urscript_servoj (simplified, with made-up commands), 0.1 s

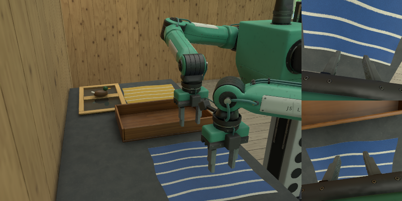R joints 101 -7 -101 79 -77 80 -7, 521 179 95, -1 0 -100, -100 -2 1, 51. L joints 86 71 -85 106 90 -92 -54, 534 430 88, -1 -1 -100, -100 -2 1, 50. Torso joints 534. Base. Camera 861 939 522, -23 -89 -39, -97 26 -2
right: servoj([1.7583, -0.1169, -1.7625, 1.3817, -1.3422, 1.4020, -0.1281])
right: rq_move(138)
left: servoj([1.5095, 1.2474, -1.4814, 1.8552, 1.5659, -1.6080, -0.9436])
left: rq_move(139)
set_torso([0.534])
set_base([0.000, 0.000, 0.0000])

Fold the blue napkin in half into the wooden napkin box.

right: servoj([1.7431, -0.1574, -1.7765, 1.3358, -1.3521, 1.3874, -0.0632])
left: servoj([1.4910, 1.2574, -1.4865, 1.8576, 1.5491, -1.5829, -1.0214])
set_base([0.000, 0.000, 0.0002])
